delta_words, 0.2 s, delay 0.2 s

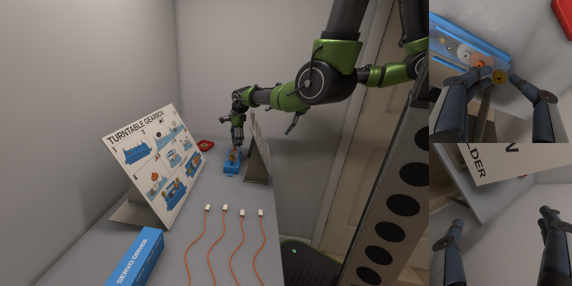R 311 271 921, -63 71 31, -63 -71 32, 126, tips 0 -75 146, 12 74 147, -12 74 147. L 103 361 856, 0 100 0, -21 0 98, 28, tips 0 23 145, 12 -23 147, -12 -22 146. Base. Camera 443, 0 39 92, 100 -1 0

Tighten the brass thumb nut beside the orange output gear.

R right 0t500500500 L right 0 tipaway 0 close 9t500496500i500505500m500508500 B500500500
